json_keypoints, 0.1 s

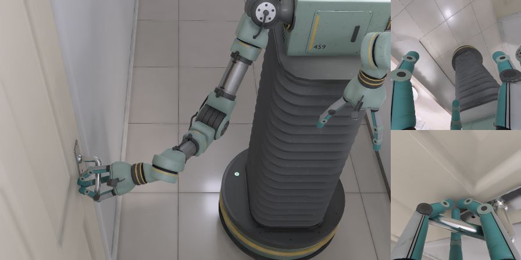R 471 -724 964, 2 -95 -30, -97 -9 22, 9, tips 0 -13 146, 10 5 146, -11 6 146. L 452 -29 1208, 0 0 -100, 0 -100 0, 142, tips 0 82 147, 71 -41 147, -71 -41 147. Camera 1313 -465 2186, -65 3 -76, 2 100 3
{"right": {"points": [468.4, -609.4, 999.6, 485.0, -722.6, 960.7, 457.2, -725.2, 967.0], "thumb": [0.0, -12.7, 146.4], "index": [9.7, 5.3, 145.9], "middle": [-11.4, 6.5, 146.4]}, "left": {"points": [452.8, -28.9, 1327.8, 452.5, -109.9, 1207.7, 452.3, 52.2, 1207.9], "thumb": [0.0, 82.0, 146.6], "index": [71.1, -41.0, 146.5], "middle": [-71.1, -41.0, 146.5]}}

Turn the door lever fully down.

{"right": {"points": [464.8, -612.5, 996.9, 485.7, -725.3, 957.8, 452.2, -728.9, 965.6], "thumb": [0.0, -10.4, 145.4], "index": [18.8, 12.3, 150.0], "middle": [-11.7, 6.7, 146.5]}, "left": {"points": [452.4, -29.0, 1328.0, 452.3, -110.1, 1208.0, 452.1, 52.0, 1208.0]}}
